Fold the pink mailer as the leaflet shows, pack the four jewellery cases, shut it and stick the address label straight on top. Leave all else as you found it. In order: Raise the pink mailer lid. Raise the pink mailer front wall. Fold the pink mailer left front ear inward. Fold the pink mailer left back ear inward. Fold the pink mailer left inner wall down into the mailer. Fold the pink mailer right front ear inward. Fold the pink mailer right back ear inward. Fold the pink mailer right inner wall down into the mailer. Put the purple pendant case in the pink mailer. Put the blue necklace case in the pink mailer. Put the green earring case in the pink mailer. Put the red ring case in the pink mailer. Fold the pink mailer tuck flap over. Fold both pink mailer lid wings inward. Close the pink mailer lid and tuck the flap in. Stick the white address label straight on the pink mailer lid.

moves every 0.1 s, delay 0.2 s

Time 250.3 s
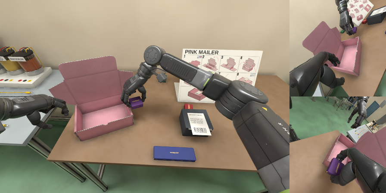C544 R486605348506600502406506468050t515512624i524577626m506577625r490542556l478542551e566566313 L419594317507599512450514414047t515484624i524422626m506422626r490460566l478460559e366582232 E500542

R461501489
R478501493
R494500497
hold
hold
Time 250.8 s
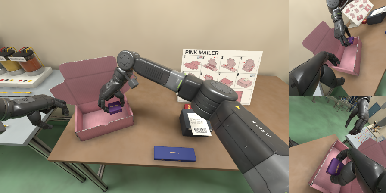C544 R464606342505600501406506465049t515512624i524577626m506577625r490542556l478542551e549566313 L419595317507599512450514414047t515484624i524422626m506422626r490460566l478460559e366582232 E500542

hold
hold
R501517499
R502535498
R503546497
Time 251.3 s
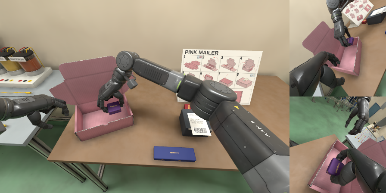C544 R464607342505600502406505466049t515512624i524577626m506577625r490542556l478542551e548566313 L419595317507599512450514414047t515484624i524422626m506422626r490460566l478460559e366582232 E500542

R502542497e500520496
R502534498
R502527498
R501520499
R501516499
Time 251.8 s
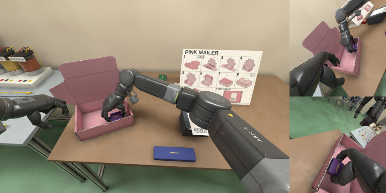C544 R464624341505600502406505466049t515512624i524577626m506577625r490542556l478542551e549576311 L419595317507599512450514414047t515484624i524422626m506422626r490460566l478460559e366582232 E500542

R501509499
R501503499
hold
hold
hold
